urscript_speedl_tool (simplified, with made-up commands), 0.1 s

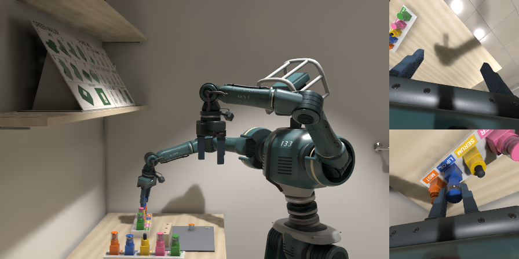R -245 504 2171, -18 98 9, -40 1 -92, 27. L 51 196 1434, 0 100 0, 48 0 -88, 110. Base. Camera 1485, 0 7 100, 100 0 0

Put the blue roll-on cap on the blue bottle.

right: speedl(in_tool([-0.002, -0.002, 0.014, 0.00, 0.00, 0.00]), a=5)
right: rq_move(255)
left: speedl(in_tool([0.000, 0.000, 0.000, 0.00, 0.00, 0.00]), a=5)
left: rq_move(0)
set_base([0.000, 0.000, 0.00])
